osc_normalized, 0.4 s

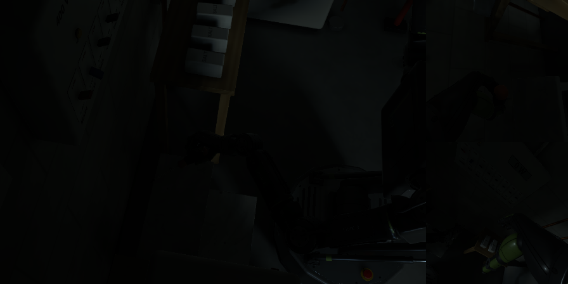R 405 -134 1300, 0 0 -100, 100 0 0, 96, tips 15 -12 123, 21 106 124, 4 106 125, -13 107 122, -28 104 102. L 613 9 631, 48 38 -79, -65 76 -4, 26, tips 15 -25 124, 23 -67 125, 6 -67 125, -10 -43 56, -22 -42 51. Camera 542 636 1931, 1 -47 -88, -99 -15 7

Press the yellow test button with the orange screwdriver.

[0.000, -0.004, -0.001, 0.000, 0.000, 0.000, -1.00, 0.000, 0.000, 0.000, 0.000, 0.000, 0.000, 0.000, 0.000, 0.000, 0.000, 0.000, 0.000, 0.000, 0.000, 0.000, 0.078, 0.013, -0.465, 0.024, 0.031, 0.064, 0.76, 0.000, 0.000, 0.000, 0.000, 0.000, 0.000, 0.000, 0.000, 0.000, 0.000, 0.000, 0.000, 0.000, 0.000, 0.000]
